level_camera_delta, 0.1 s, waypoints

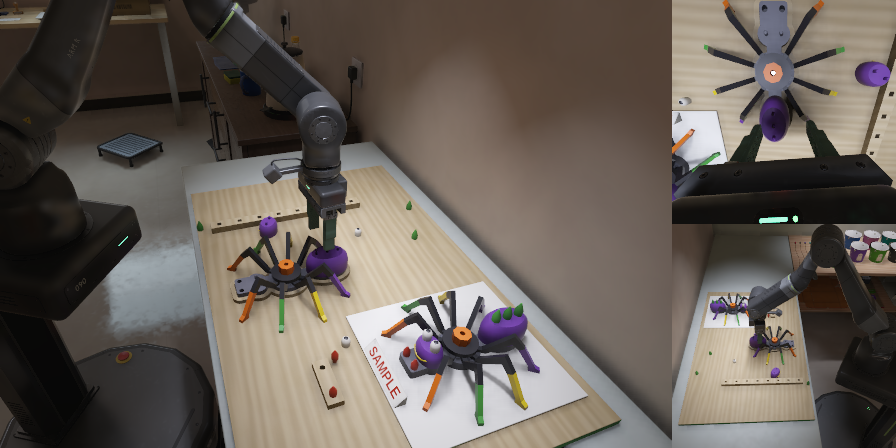R -16 496 676, 1 100 0, -42 0 91, 62. Base. Camera 1399, 1 57 82, 100 -2 0

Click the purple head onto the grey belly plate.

R479500521500482500490 B499500500
